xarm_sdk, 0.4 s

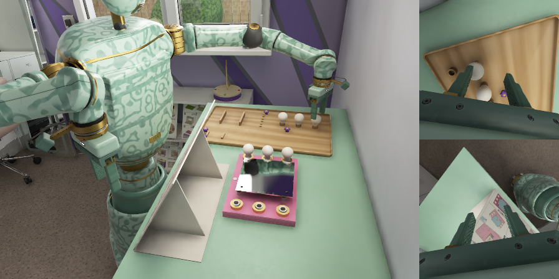R 395 -373 281, 0 0 -100, -99 17 0, 53. L 604 471 93, 1 -2 -100, -20 -98 2, 58. Base. Camera 891 -659 700, -50 68 -54, 83 56 -7
right.set_servo_cartesian([395.3, -372.7, 281.3, 180.0, 0.1, -99.9])
right.set_gripper_position(411)
left.set_servo_cartesian([604.0, 470.9, 92.6, 178.9, -1.1, -11.3])
left.set_gripper_position(448)
base.move(0.0, 0.0, 0.0)

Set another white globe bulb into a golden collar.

right.set_servo_cartesian([395.2, -372.8, 281.3, 180.0, 0.1, -99.9])
left.set_servo_cartesian([591.9, 501.4, 90.2, 179.3, -0.9, -6.4])
base.move(0.2, -0.1, 0.0)
